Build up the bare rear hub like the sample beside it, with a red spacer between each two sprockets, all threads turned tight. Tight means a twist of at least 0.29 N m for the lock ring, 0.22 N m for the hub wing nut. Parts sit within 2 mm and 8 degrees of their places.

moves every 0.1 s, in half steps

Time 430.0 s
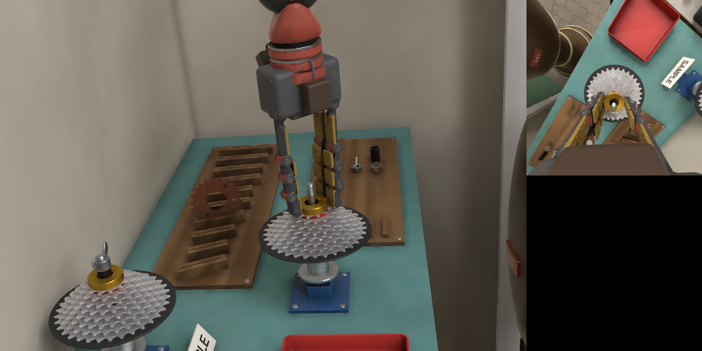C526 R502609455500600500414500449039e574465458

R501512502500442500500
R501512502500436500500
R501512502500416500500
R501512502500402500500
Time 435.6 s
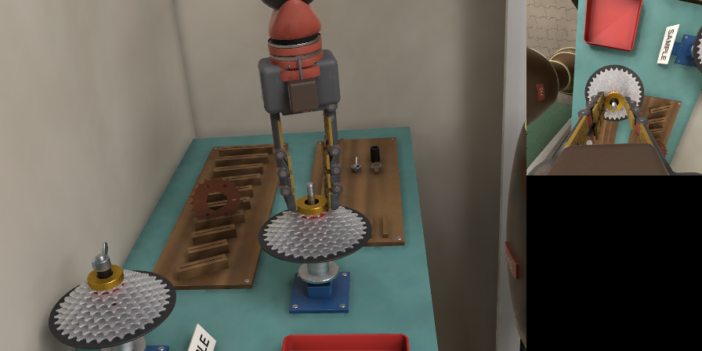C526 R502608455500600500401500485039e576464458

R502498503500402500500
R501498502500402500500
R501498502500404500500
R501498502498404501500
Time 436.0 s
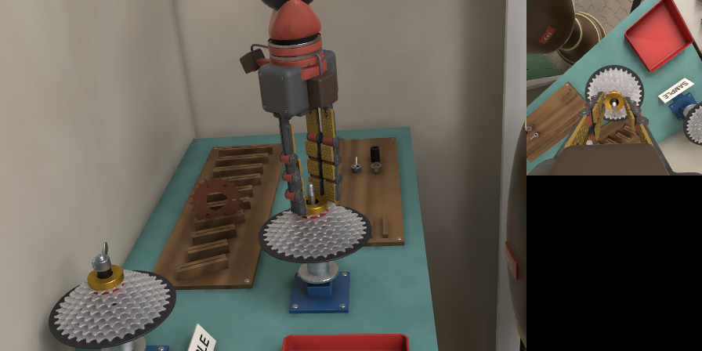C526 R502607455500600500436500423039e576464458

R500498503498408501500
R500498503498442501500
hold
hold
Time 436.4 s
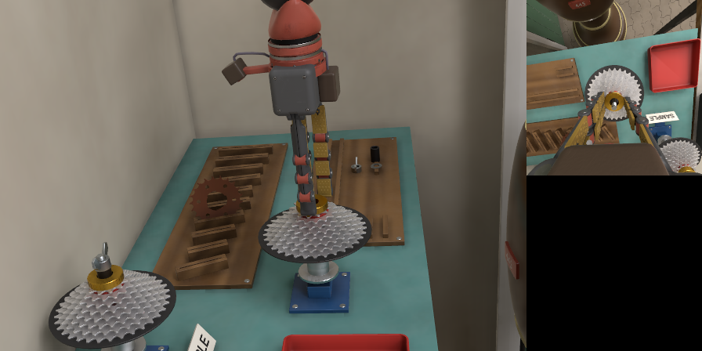C526 R502607455500600500475500403039e575464458

hold
hold
hold
hold
R501498502500500500500
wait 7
R501496502500500500523
hold
hold
hold
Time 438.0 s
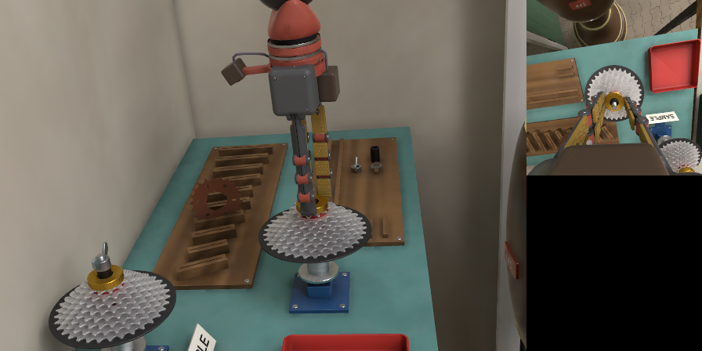C526 R502607455501600500475501403040e575464458

hold
R504498502
hold
hold
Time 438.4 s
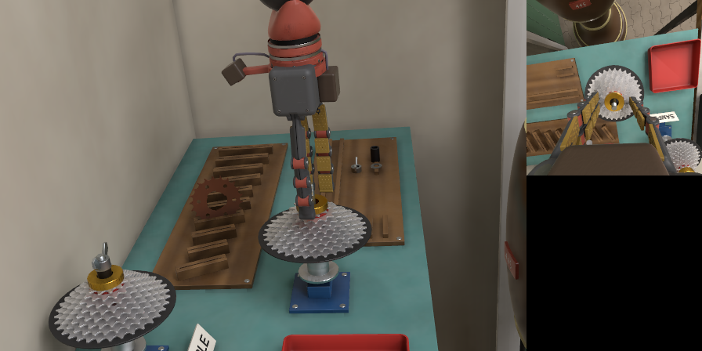C526 R502608455501600500475501403062e575464458

R501496502498510501500
R501498502498550501500
R501498502500590500500
R501498502501606502500
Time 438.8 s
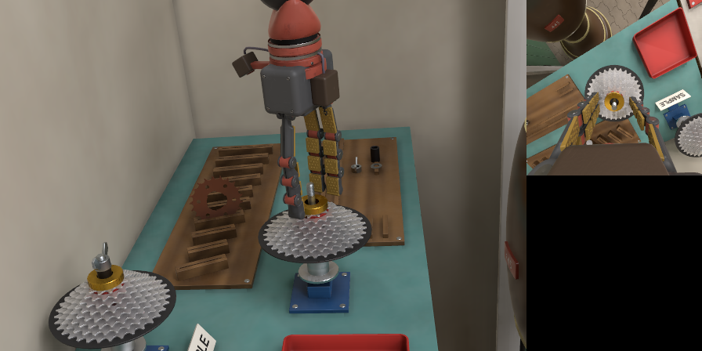C526 R502608455500600500434500425062e575464458

R501498502501608502500
R501496502500608500500
R501496502500598500500
R500500503500558500500
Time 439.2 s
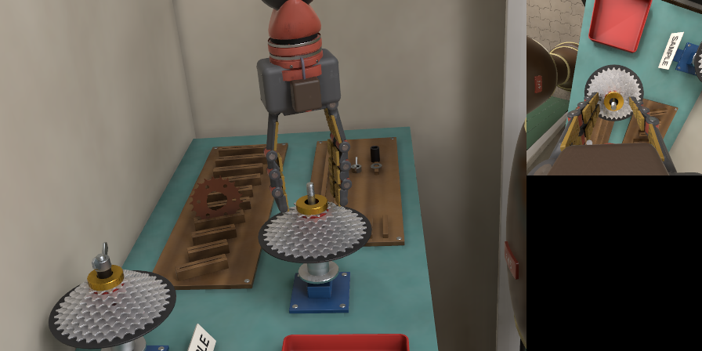C526 R502608455500600500401500489062e575464458

R499504506
R499506506500502500500
R500506503
hold
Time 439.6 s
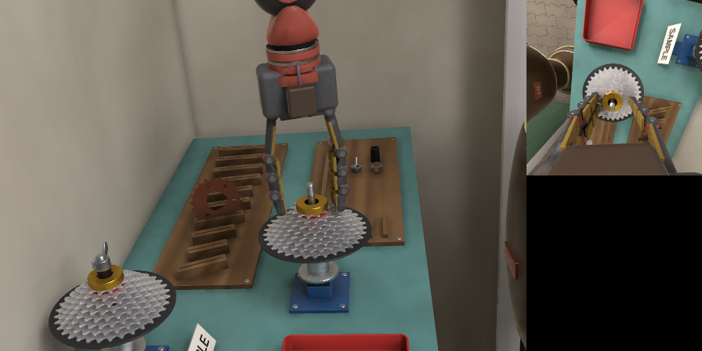C526 R501609456500600500400500493062e574465458

R503498500
R504496502500500500486
hold
hold
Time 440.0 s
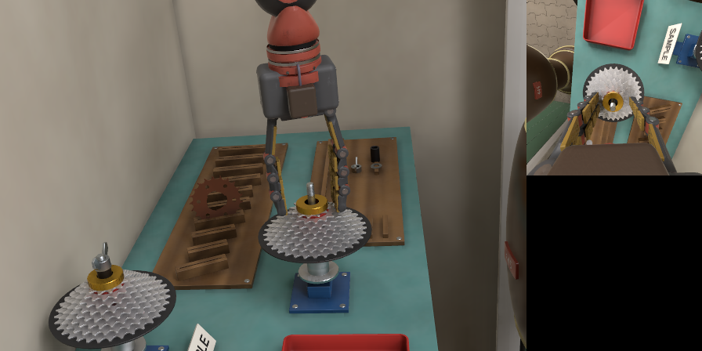C526 R501609456500600500400500493062e574465458

hold
hold
hold
hold
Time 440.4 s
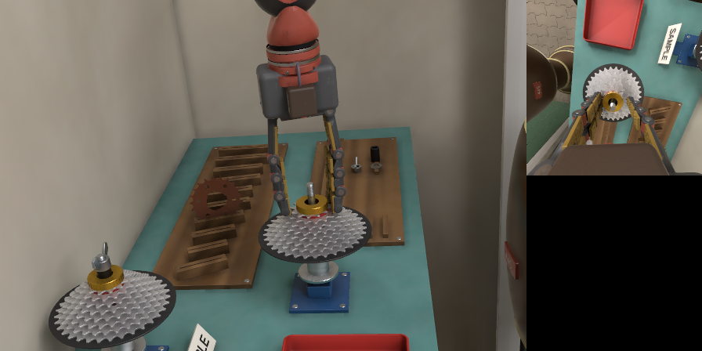C526 R501609456500600500400500493052e574465458

hold
R501498502500496500494
R501498502500482500500
R503496500500470500500
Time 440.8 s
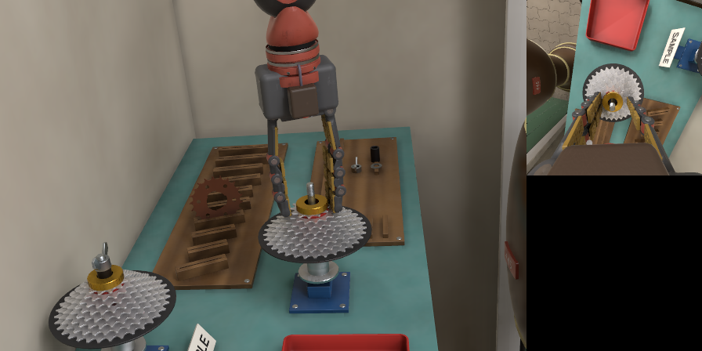C526 R501609456500600500401500483052e573465458

R503496500500464500500
R501498502498464501500
R501498502498464501500
R502496503500464500500
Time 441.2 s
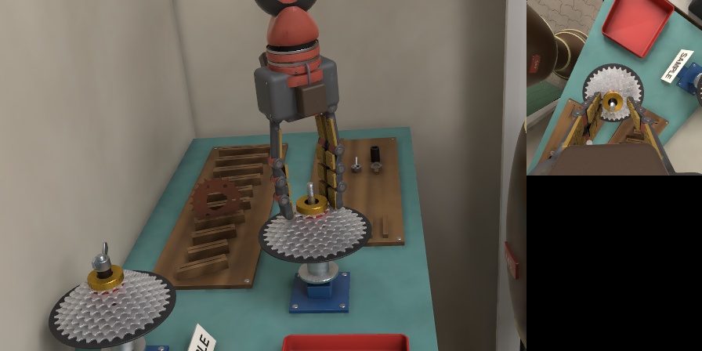C526 R501609456500600500408500460052e573465458

R502496503500464500500
R503498500500464500500
R503498500500464500500
R501496502500464500500
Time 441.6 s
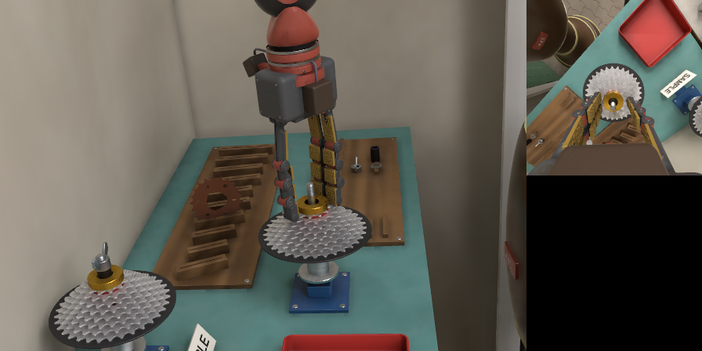C526 R501609456500600500423500436052e573465458

R502496503500464500500
R502498503500464500500
R501498502498464501500
R503496500498464501500
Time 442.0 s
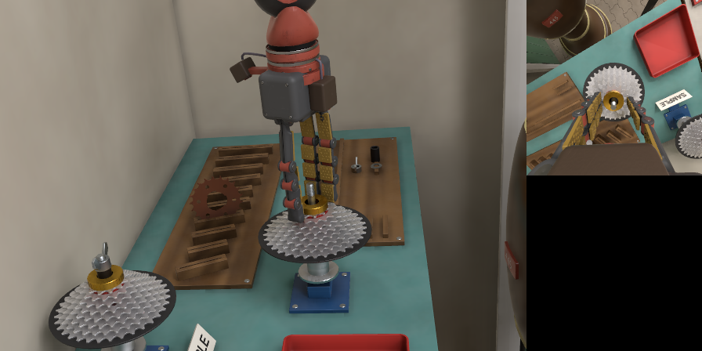C526 R501609456500600500446500416052e573464458

R504496502500464500500
R501496502500466500500
R501498502500480500500
hold
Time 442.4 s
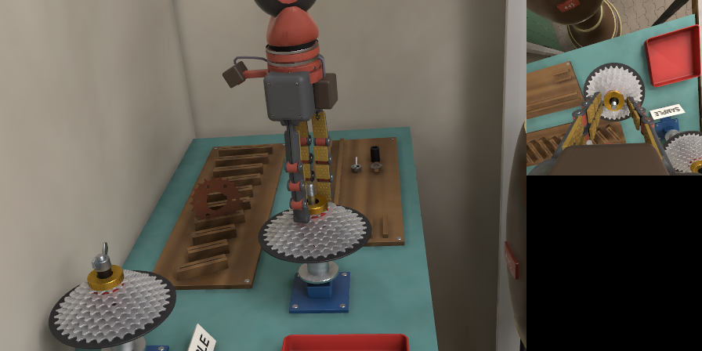C526 R501609456500600500464500407052e573464458

hold
hold
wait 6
R506496501
hold
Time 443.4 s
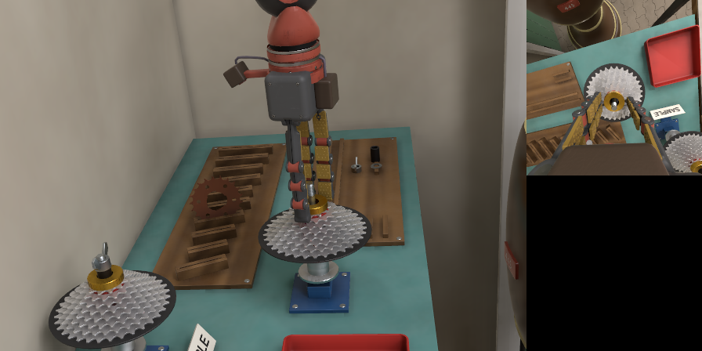C526 R501609456500600500463500407052e574464458

R506498501
hold
R506496501
hold
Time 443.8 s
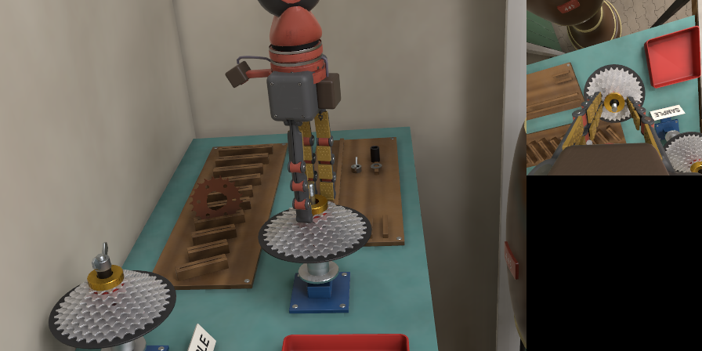C526 R502609455500600500463500407052e574464458

hold
R503498500
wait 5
R502496503500500500510
R502496503500500500506
hold
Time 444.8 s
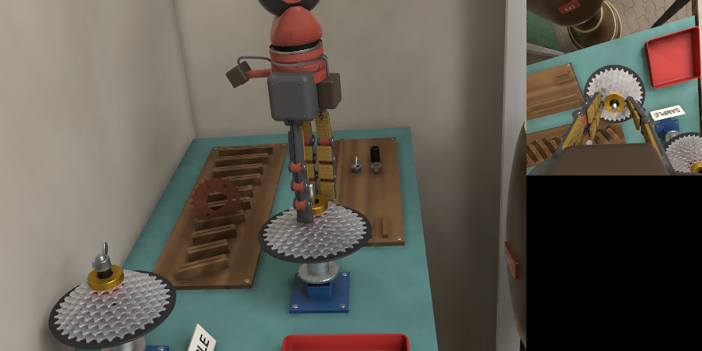C526 R502609455500600500463500407052e574464458

hold
hold
R503498500
R503494500
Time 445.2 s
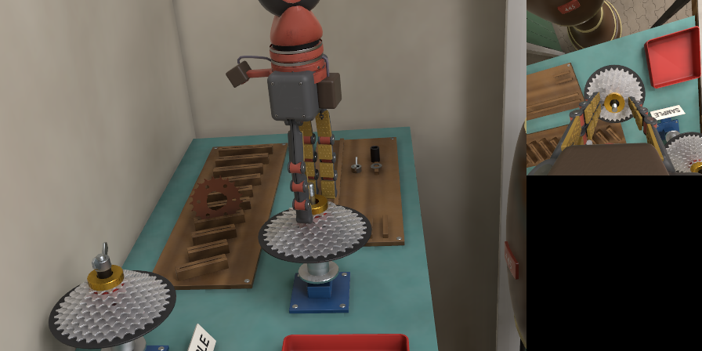C526 R502609455500600500463500407058e574464458

R501488502
R501486502
R501492502
R500496500
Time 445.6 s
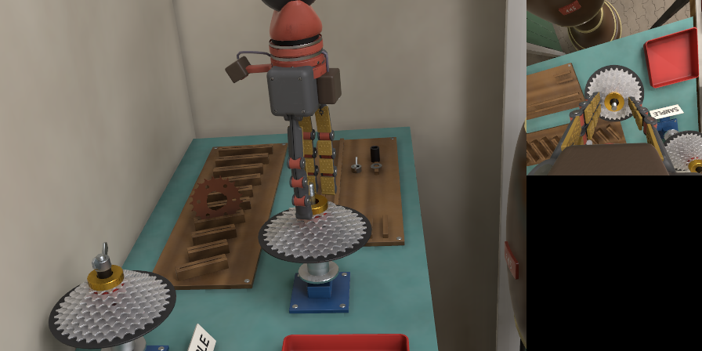C526 R502608455500600500463500407058e575463458

R500496500500500500460
R501496502500500500460
R502496503500500500460
hold
